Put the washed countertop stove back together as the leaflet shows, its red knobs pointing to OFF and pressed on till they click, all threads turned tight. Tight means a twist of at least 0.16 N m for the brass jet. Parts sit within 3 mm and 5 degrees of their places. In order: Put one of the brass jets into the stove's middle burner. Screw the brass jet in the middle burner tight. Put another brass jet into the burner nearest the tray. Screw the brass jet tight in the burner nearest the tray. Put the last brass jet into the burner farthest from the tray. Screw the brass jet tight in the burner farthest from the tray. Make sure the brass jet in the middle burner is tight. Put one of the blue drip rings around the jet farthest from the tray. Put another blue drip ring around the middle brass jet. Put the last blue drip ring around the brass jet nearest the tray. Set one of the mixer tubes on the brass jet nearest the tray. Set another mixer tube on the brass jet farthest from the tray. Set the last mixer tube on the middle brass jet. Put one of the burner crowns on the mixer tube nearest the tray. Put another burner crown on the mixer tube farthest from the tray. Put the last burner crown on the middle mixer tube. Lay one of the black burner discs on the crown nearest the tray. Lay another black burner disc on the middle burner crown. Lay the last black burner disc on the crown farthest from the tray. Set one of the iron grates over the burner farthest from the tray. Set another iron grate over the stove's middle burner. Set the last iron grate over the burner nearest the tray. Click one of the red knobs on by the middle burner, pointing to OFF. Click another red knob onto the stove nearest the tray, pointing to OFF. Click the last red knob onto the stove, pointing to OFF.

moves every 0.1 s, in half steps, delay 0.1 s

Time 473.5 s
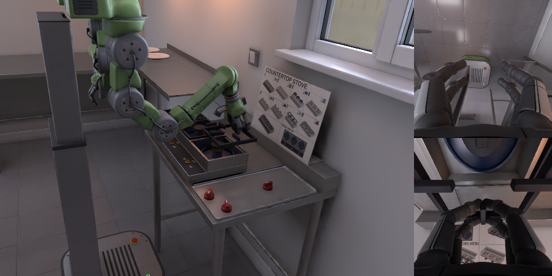C525 R539643569533593516457500590000t519493645i518507646m482510645r482491645e460626527 L373652665500600500588500548060t518538647i518462646m482462646r482538646e402611597

R465532487
R485526496
R496512498
R496502498498500504500
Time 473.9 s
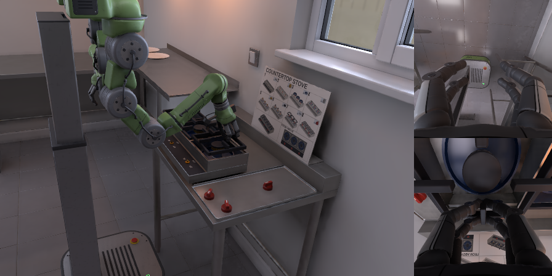C525 R533650567532594516457500590000t519493645i518507646m482510645r482490645e455629524 L373652665500600500588500548060t518538647i518462646m482462646r482538646e402611597

hold
R496494498
R496494498498500504500
hold
